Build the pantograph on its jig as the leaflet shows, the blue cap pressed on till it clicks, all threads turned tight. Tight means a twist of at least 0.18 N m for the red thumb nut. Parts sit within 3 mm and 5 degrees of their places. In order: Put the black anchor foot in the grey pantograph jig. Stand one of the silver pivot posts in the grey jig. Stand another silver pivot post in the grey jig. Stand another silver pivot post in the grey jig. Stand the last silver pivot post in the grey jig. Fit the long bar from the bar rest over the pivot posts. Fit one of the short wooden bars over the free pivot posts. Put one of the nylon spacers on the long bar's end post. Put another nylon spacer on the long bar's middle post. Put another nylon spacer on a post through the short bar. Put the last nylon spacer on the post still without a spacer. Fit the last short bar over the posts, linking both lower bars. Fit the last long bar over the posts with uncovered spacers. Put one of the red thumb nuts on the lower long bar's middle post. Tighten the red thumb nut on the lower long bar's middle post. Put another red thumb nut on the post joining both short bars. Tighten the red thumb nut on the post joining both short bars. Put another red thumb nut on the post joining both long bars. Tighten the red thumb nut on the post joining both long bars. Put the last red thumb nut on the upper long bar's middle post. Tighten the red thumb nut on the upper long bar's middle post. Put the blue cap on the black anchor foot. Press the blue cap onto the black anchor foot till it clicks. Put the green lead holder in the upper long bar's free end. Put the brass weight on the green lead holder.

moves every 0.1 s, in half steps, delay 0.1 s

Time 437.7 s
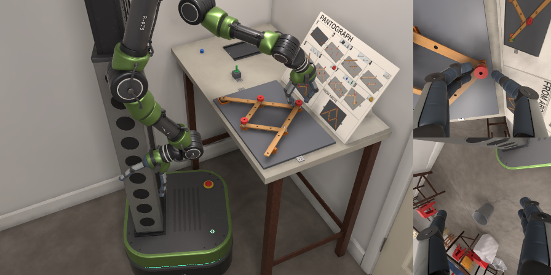C543 R430786497449584485585552500126t500425646i512574647m488574647e436672493 L570750564500600500599500514034t500526645i512475647m488473647e479678605

L444464541500490500500
L409474564498484500500
L386486581498480498500
L372496590498478498500
L370500592500476498500
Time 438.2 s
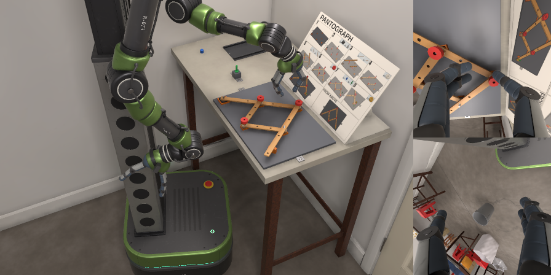C543 R430786497449584485585552500126t500425646i512574647m488574647e436672493 L554745576501600499597499524036t500527645i512474647m488474647e459679617

L372500594498474498500
L376500596498474498500
L385500605498472498500
L403502615498468498500
L448500627498460498500
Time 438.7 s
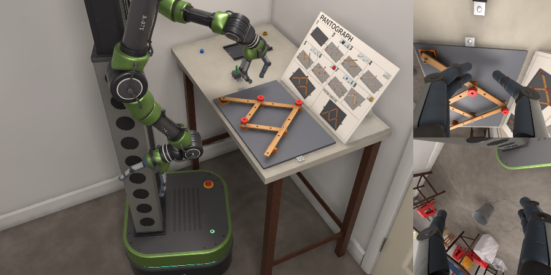C543 R430786497449584485585552500126t500425646i512574647m488574647e436672493 L527745599504600497590498543036t500527645i512474647m488474647e430672629

L498500632498456498500
L558500619498458498500
L601502601498462498500
L634500580498468498500
L647500567498472498500
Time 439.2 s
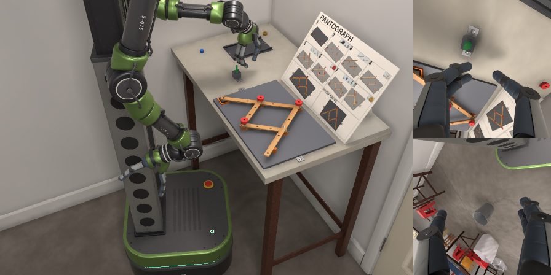C543 R430786497449585485586552500126t500425646i512574647m488574647e436672493 L533745624506600496572499569036t500527645i512474647m488474647e436676614

L651500559498476498500
L649498555498476498500
L647498553498476498500
L643500551498478498500
L618516543498482498500
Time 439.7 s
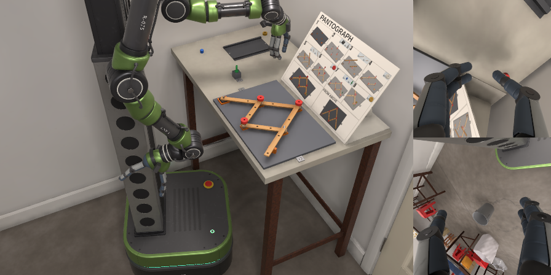C543 R430786497449585485585552500126t500425646i512574647m488574647e436672493 L567745637508600494558500582036t500528645i512474647m488474647e470679616

L586530532500486498500
L545526518
L518512507
hold
L498498498500500500500
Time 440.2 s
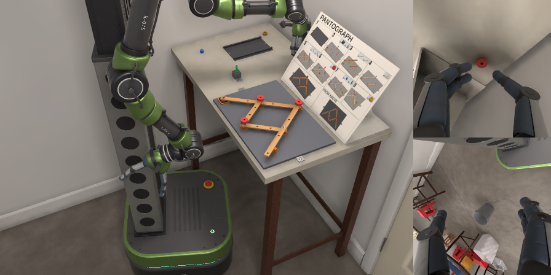C543 R430786497448584485585552500126t500425646i512574647m488574647e436672493 L582750642509599494551500586036t500528645i512474647m488474647e484677618

hold
hold
L498500500
hold
hold
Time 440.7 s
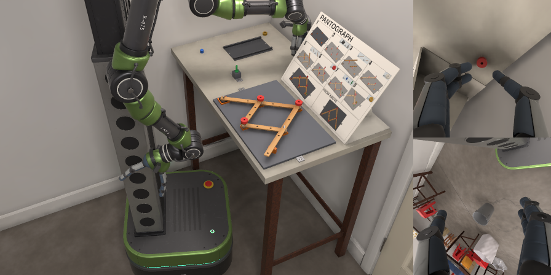C543 R430786497449584485585552500126t500425646i512574647m488574647e436672493 L582750642509599494551500586036t500528645i512474647m488474647e484677618

hold
L498500500
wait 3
L500518498
L502538498
L502548498
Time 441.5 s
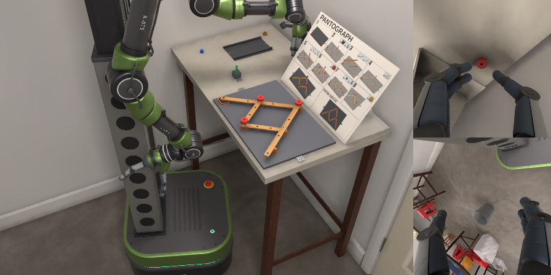C543 R430786497449584485585552500126t500425646i512574647m488574647e436672493 L582753642509599494551500586036t500528645i512474647m488474647e485677618

L504544500
L502534500
L500526500
L498518500
L498510500
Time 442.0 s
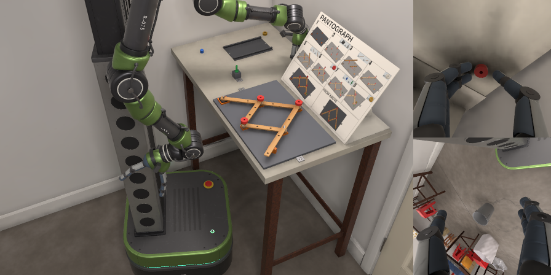C543 R430786497449584485585552500126t500425646i512574647m488574647e436672493 L582760642509599494551500586036t500528645i512474647m488474647e488676618

L498504500
hold
hold
Lt500496500i500505500m500506500
hold
Lt500496500
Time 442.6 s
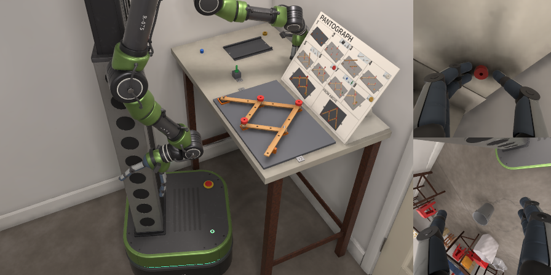C543 R430786497449584485585552500126t500425646i512574647m488574647e436672493 L582761642509599494551500586033t500526645i512474647m488476647e488676618

Lt500496500i500505500m500506499
Lt500496500i500505500m500506500
Lt500496500i500505500
Lt500496500i500505500m500505500
Lt500498500i500505500m500506500
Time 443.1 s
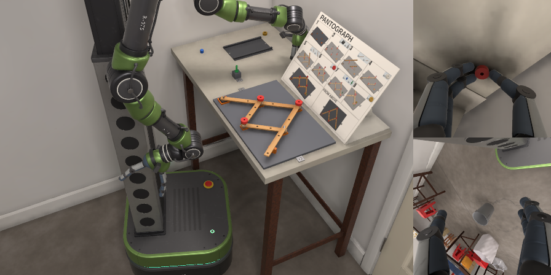C543 R430786497449585485585552500126t500425646i512574647m488574647e436672493 L582761642509599494551501586022t500520645i512478647m488484647e488676618

Lt500501500i500505500m500501499
Li500506500
hold
Li500506500
Li500506499
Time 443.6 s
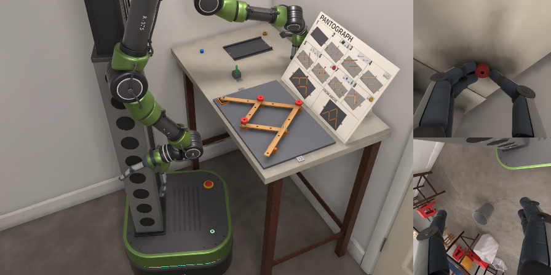C543 R430786497449585485585552500126t500425646i512574647m488574647e436672493 L582761642509599494551501586020t500521645i512482647m488485646e488676618

Li500507499
Lt500498500i500502499
Lt500494498i500505498m500503499
Lt500490496i500507497m500506498
Lt500489496i500509497m500507498
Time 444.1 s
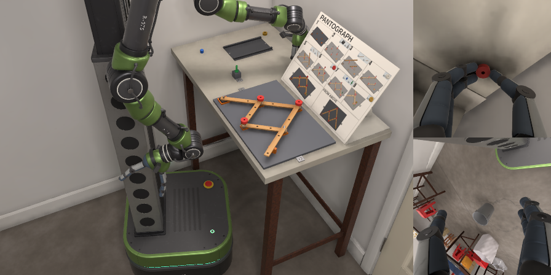C543 R430786497449584485585552500126t500425646i512574647m488574647e436672493 L582761642509599494551500586018t500520645i512483647m488486646e488676618

L498500500t500491497i500510497
L498496500
L498486500t500493498
L498474500
L498464500
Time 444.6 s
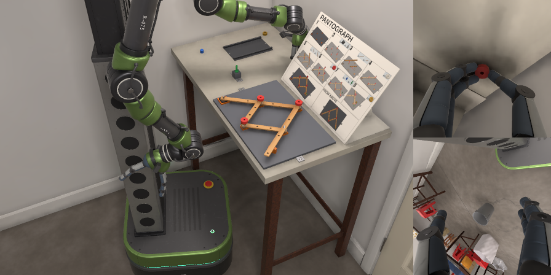C543 R430786497449584485585552500126t500425646i512574647m488574647e436672493 L582760642509599494551500586015t500518644i512483647m488488645e487676618

L498458500
L498456500
L498460500
L498470500
hold
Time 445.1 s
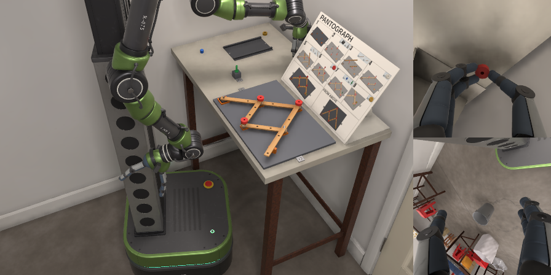C543 R430786497449584485585552500126t500425646i512574647m488574647e436672493 L582751642509599495551500586015t500519644i512484647m488488645e485677618

hold
L500498500
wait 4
L500498500
hold
hold
hold
L474480491500504498500
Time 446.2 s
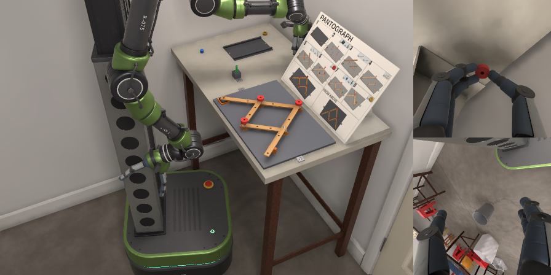C543 R430786497449584485585552500126t500425646i512574647m488574647e436672493 L582750642509599494551500586015t500519644i512484647m488488645e485677618

L447464480500508496500
L408456464496512494500
L387460447494514490500
L394468417491506486500
L423478389489494484500
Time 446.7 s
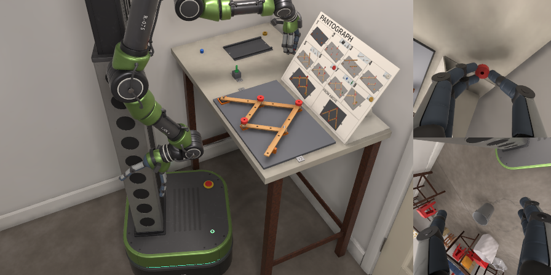C543 R430786497449584485585552500126t500425646i512574647m488574647e436672493 L567743635513599491557500582015t500519644i512484647m488488645e461680615

L464488368485480487500m500505498
L497496358483470489500
L523502353486464493500
L535506352488460497500
L533506350490458502500
